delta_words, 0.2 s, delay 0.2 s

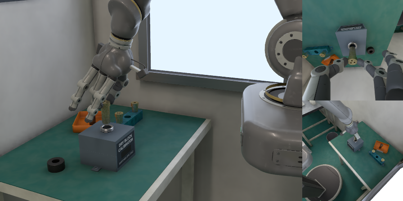R -136 334 952, -29 94 20, -56 0 -83, 23, tips 0 -25 175, 30 94 177, 0 21 178, -30 95 176. Camera 1377, -1 33 94, 100 2 0

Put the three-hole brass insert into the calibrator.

R down 5 away 1 tipaway 0 close 15t500527488i500500500m500459478
